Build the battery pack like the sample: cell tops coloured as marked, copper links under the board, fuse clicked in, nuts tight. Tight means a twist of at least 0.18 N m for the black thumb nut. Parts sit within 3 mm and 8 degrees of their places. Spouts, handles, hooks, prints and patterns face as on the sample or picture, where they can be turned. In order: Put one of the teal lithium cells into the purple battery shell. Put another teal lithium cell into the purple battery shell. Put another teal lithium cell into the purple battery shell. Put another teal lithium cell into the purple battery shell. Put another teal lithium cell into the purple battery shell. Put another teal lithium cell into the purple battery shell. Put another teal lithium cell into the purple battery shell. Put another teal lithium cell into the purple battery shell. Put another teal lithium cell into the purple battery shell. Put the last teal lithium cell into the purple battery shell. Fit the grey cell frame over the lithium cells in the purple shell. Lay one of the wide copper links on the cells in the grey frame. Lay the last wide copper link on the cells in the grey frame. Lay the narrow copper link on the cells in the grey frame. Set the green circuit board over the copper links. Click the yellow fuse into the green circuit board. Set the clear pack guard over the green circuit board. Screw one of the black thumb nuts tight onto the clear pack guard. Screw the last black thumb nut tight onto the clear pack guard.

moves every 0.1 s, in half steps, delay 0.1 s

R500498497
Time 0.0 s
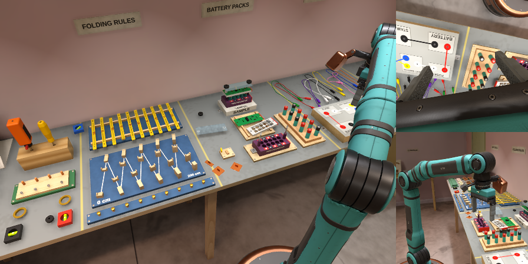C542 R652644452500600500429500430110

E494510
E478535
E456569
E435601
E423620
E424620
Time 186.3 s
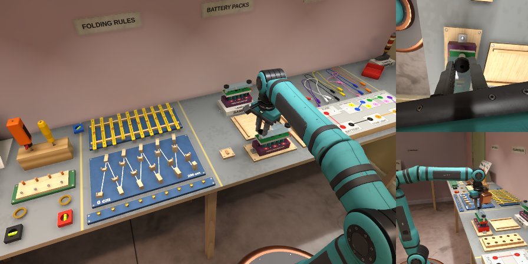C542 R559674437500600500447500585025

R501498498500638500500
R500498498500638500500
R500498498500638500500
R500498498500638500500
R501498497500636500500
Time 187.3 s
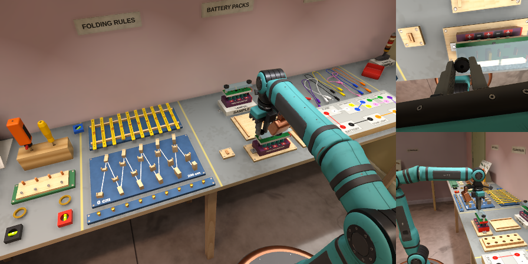C542 R559674437500600500589500546025

R501498498500456500510
R501498498500412500500
R501498498500374500500
R500498497500364500500
R500498497502362499500
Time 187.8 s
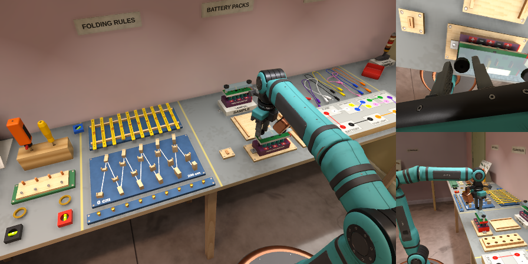C542 R559674437500600500565500576035

R499498498502362499500
R501498497502362499500
R500498498500362500500
R500498498500362500500
R501498498500362500500
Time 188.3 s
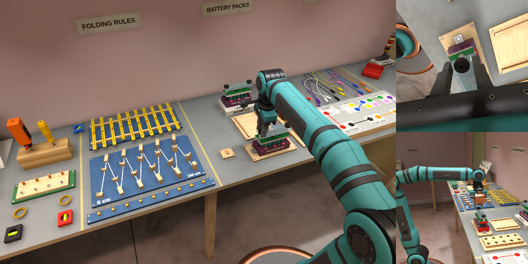C542 R559674437500600500471500596035

R501498498502362501500
R503498497502362501500
R500498497501362502500
R501498497500362500500
R499498498500362500500
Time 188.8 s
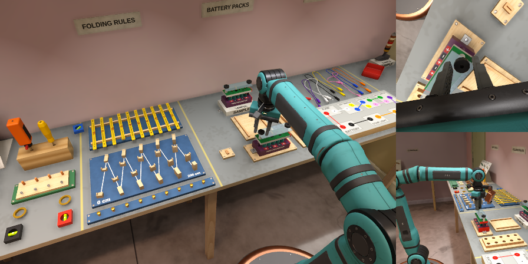C542 R559674437499600500404499527035

R502498498500362500500
R500498498500362500500
R501498498500362500500
R501498498500362500500
R501498499500362500500
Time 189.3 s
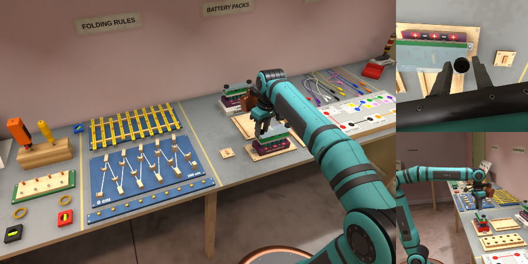C542 R559674437500600500426500433035

R502498499500362500500
R501498497500362500500
R501498498500362500500
R500498498500362500500
R500496498500362500500
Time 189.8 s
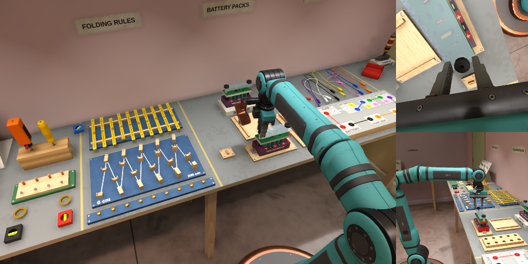C542 R559674437500600500517500402035

R501496498500362500500
R501498498500362500500
R501498499500362500500
R501498497500382500500
R501498497500424500500
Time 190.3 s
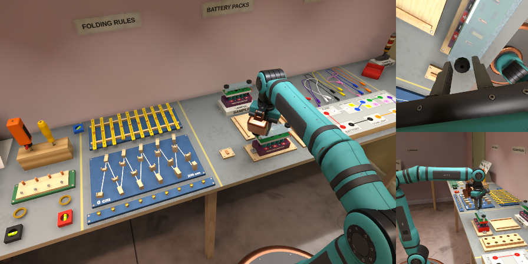C542 R559674437500600500593500462035

R502498498500486500481
R500498498500554500500
R500498498500604500500
R500498498500630500500
R501498497500638500500
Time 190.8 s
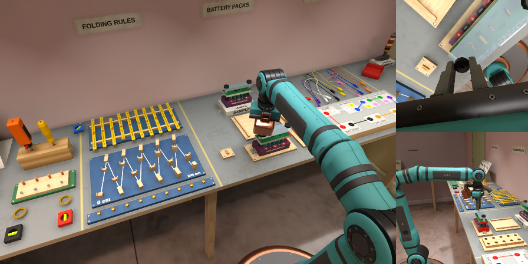C542 R559674437500600500595500468025

R501498497500638500500
R500498497500638500500
R500498497500638500500
R501498498499638502500
R500498498500638502500
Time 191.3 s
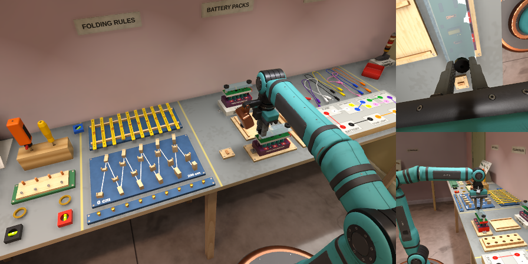C542 R559674437500600500524500403025

R500498498500638500500
R500498498500638500500
R499498498501638502500
R501498497501638502500
R500498497501638501500
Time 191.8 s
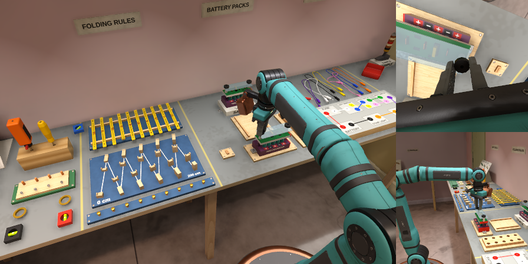C542 R559674437500600500431500428025

R501498498500638500500
R501498498499638502500
R500498498500638502500
R500498498500638502500
R500498498500638502500
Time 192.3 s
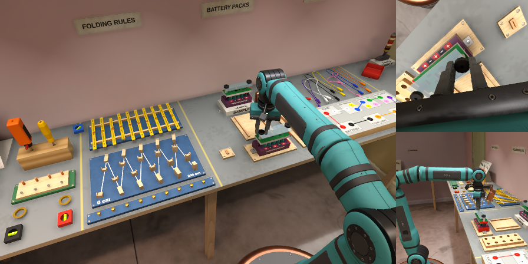C542 R559674437500600500402500520025

R499498498501638502500
R501498497500638500500
R501498499500638500500
R501498498500638500500
R501498498500638500500
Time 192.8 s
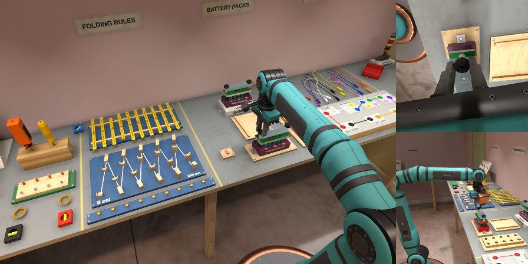C542 R559675437500600500464500593025

R500498498500638500500
R500498498500638500500
R500498498500640500500
R501498497500636500500
R500498497500602500500
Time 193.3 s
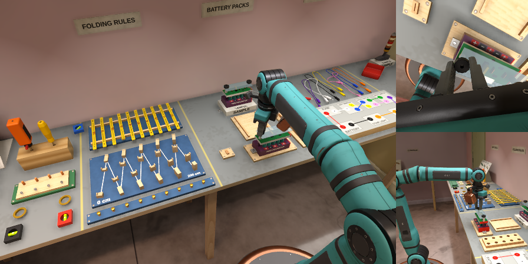C542 R559675437500600500560500580025

R501498499500558500500
hold
hold
hold
R501498498500456500510
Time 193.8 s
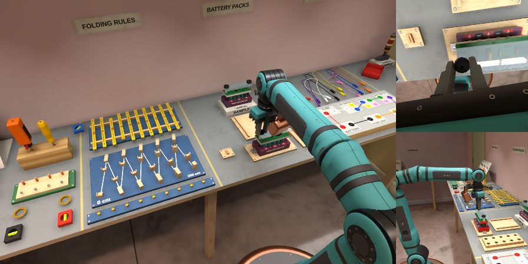C542 R559675437500600500589500545025

R501498498500410500500
R501498498500372500500
R500498497500364500500
R500498497502362499500
R501498497502362499500
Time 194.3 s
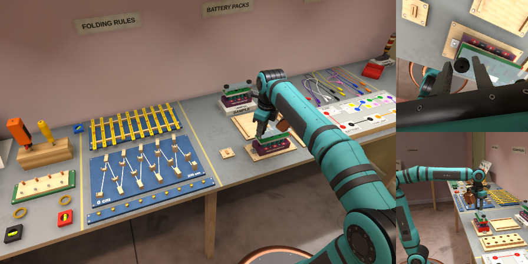C542 R559675437500600500549500587035

R501498497502362499500
R500498498500362500500
R500498498500362500500
R501498498500362500500
R501498498502362501500
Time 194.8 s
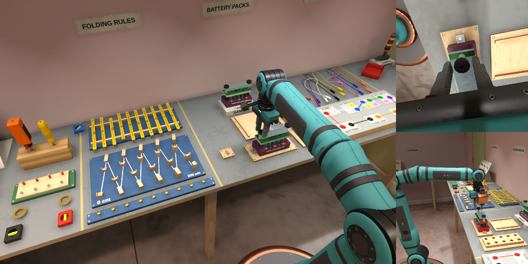C542 R559675437500600500452500588035

R501498498502362501500
R500498497500362500500
R501498497500362500500
R501498498500362500500
R502498498500362500500
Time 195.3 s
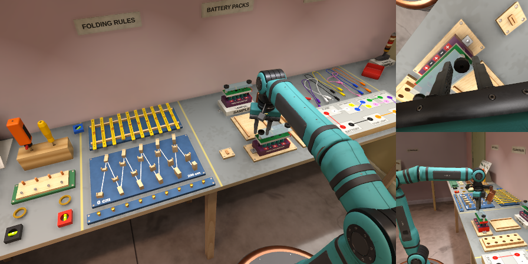C542 R559675437500600500400500507035

R500498498502362500500
R501498498502362501500
R499498497500362500500
R501498499500362500500
R500498497500362500500
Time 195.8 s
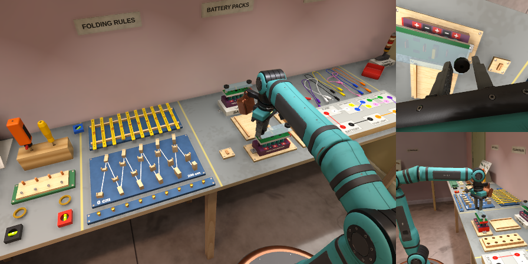C542 R559675437500600500441500419035

R501498497500362500500
R502498498500362500500
R502498498500362500500
R500498498500362500500
R501496498500362500500
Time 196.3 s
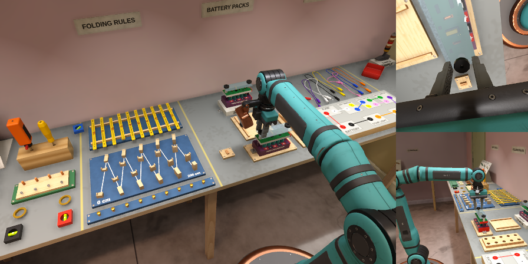C542 R559675437500600500537500407035

R501496498500362500500
R501498499499362499500
R502498499499384498500
R499498498499426498500
R500498498500486500481
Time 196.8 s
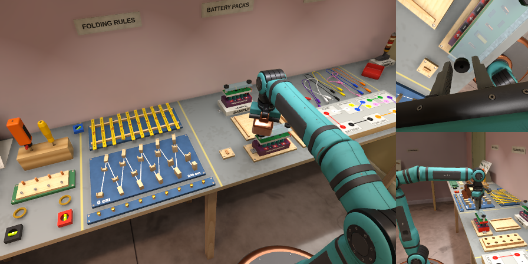C542 R559675437500600500598500480035

R500498498500554500500
R502498498500602500500
R500498498500630500500
R501498497500638500500
R501498497500638500500
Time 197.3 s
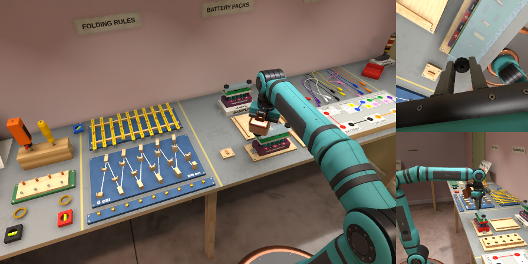C542 R559675437500600500587500450025

R500498497500638500500
R500498497500638500500
R501498498500638500500
R500498498500638500500
R500498498500638500500
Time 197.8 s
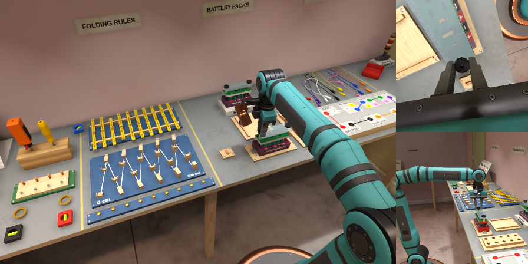C542 R559675437500600499504499400025

R500498498500638500500
R499498498500638500500
R501498497500638500500
R500498497500638500500
R501498498500638500500
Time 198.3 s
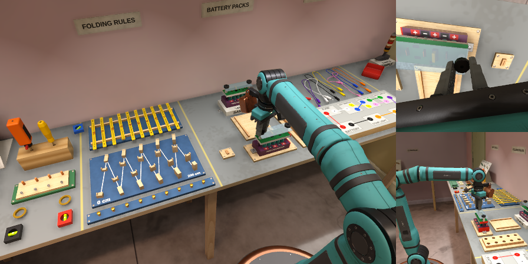C542 R559675437499600499418499443025

R501500498501638498500
R500500498500638498500
R500500498500638498500
R500500498500638500500
R499500498500638500500
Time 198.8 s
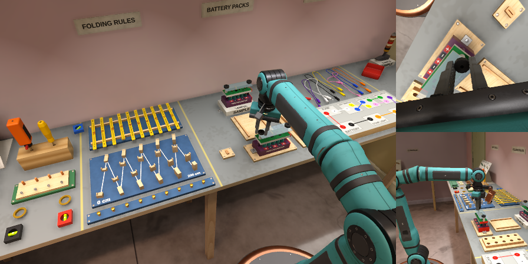C542 R559675437499600500408499539025

R501500497500638500500
R501500499500638500500
R501500498500638500500
R501500498500638500500
R500500498498638502500
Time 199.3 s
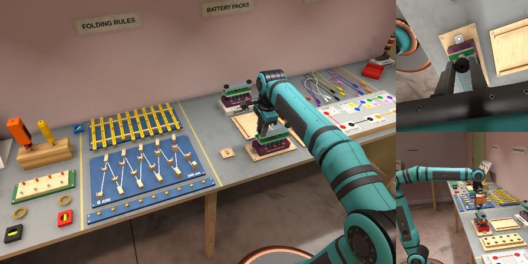C542 R559675437500600501484499599025

R500500498498638502500
R500500498499638502500
R501500497498636501500
R500500497498602501500
R500500497499558501500
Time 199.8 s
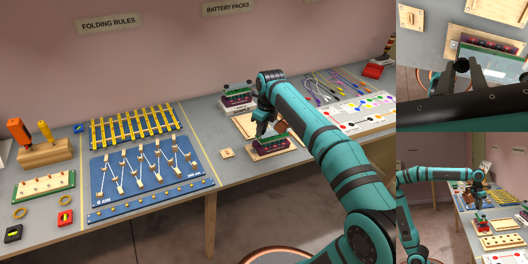C542 R559675437501600501575499566025

hold
hold
hold
R501500498499456502510
R501500498499410502500
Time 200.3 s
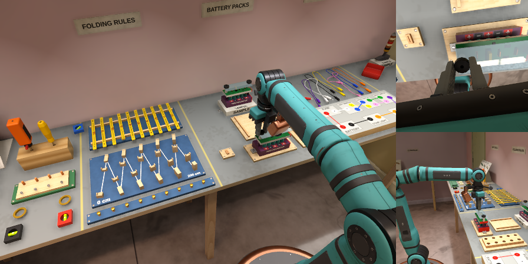C542 R559675437501600500589499545025

R501498498500372500500
R500496497502362501500
R500496497501362502500
R501498497500362500500
R501498497500362500500
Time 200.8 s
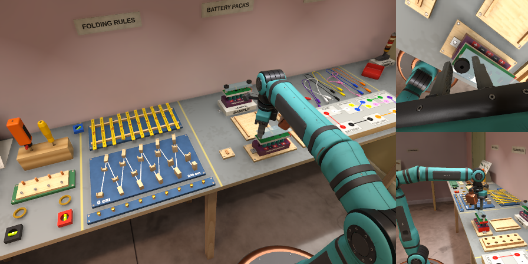C542 R559675437500600500530500595035

R500498498502362500500
R500498498502362500500
R501498498502362501500
R501498498500362500500
R501498498500362500500
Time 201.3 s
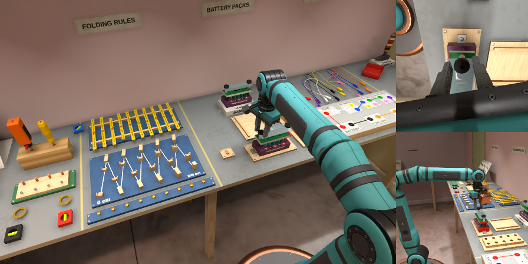C542 R559675437499600500435499576035

R500498497500362500500
R501498497502362499500
R501498498502362499500
R502498498500362500500
R500498498500362500500
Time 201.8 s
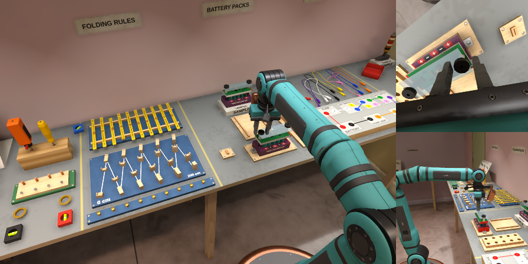C542 R559675437500600500401500486035

R501498498500362500500
R501498498500362500500
R501496499500362500500
R500498497498362501500
R501498497500362500500
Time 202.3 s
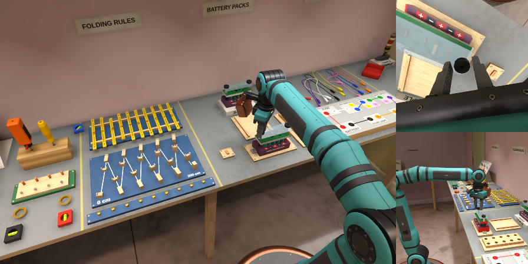C542 R559675437500600500459500409035

R502498498500362500500
R502498498500364500500
R500498498500364500500
R501498498500362500500
R501498498500362500500
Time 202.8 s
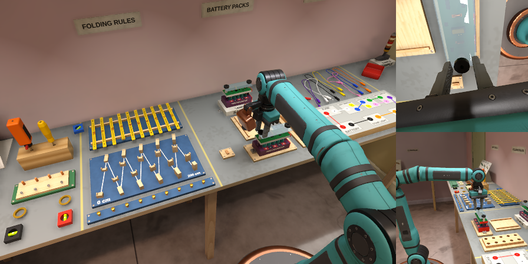C542 R559675437500600500554500416035

R500498497500362500500
R499498498500382500500
R499498498500424500500
R502498498500486498481
R502498498500554498500
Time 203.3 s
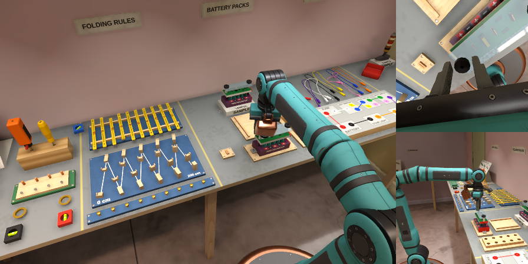C542 R559675437500600500600500491035

R502498498500604500500
R500498498500630500500
R501498497500638500500
R501498497500638500500
R500498497500638500500
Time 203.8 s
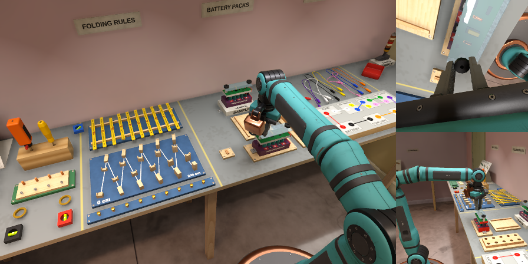C542 R559675437500600500575500433025

R501498498500638500500
R501498498500638500500
R500498498500638500500
R500498498500638500500
R500498498500638500500
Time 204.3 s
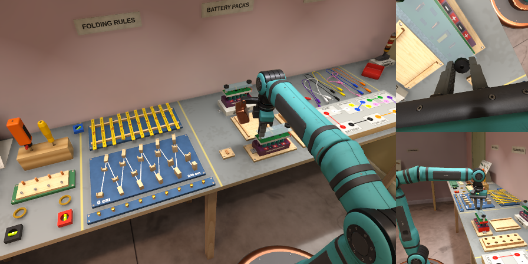C542 R559675437500600500484500401025

R499498498500638500500
R501498497500638500500
R500498497500638500500
R501498498500638500500
R501498498500638500500
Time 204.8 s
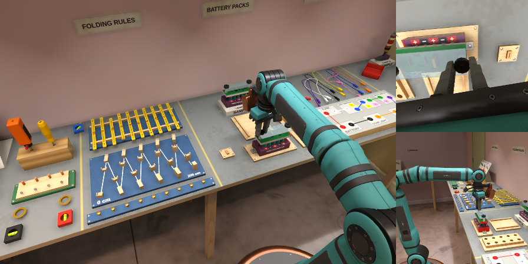C542 R559675437500600500408500461025

R500498498500638500500
R500498498500638500500
R500498498500638502500
R499498498501638502500
R501498497500638500500
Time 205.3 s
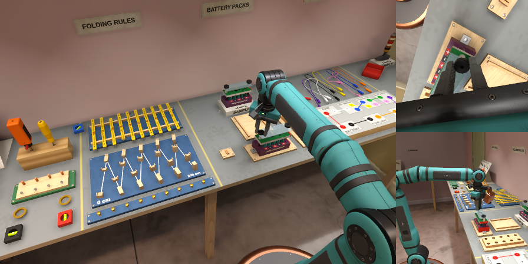C542 R559675437500600500418500557025

R500498497500638500500
R501498498500638500500
R501498498500640500500
R500498498500640500500
R500498498500640500500
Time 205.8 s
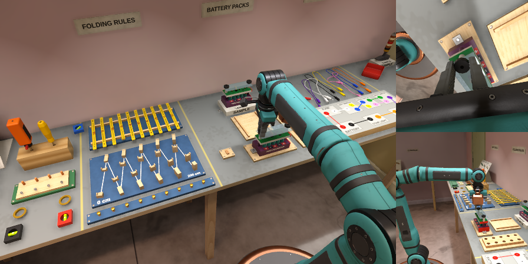C542 R559675437500600500503500600025

R500498498500642500500
R501498497500640500500
R500498497500608500500
R501498499500564500500
hold
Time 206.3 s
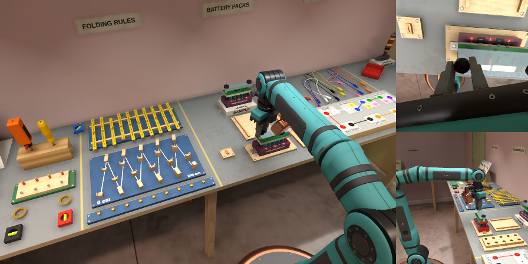C542 R559675437500600500583500555026

hold
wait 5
R502498496
hold
hold
R502498496500502500510
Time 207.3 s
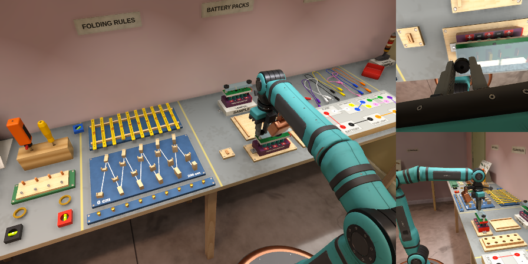C542 R559675437500600500589500546025

hold
hold
hold
R501494498
R501482498
R501458498
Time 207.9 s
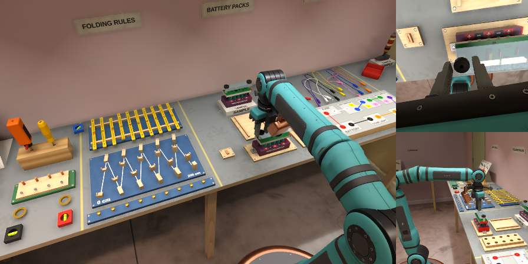C542 R560675437500600500589500545035

R501424498
R501398498
R501382498
R501388498
R501410498
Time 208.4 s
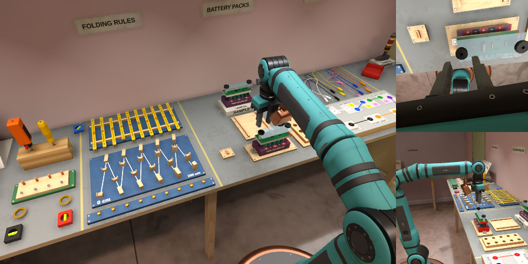C542 R560660437500600500589500545035

R501440498
R501468498
hold
hold
hold
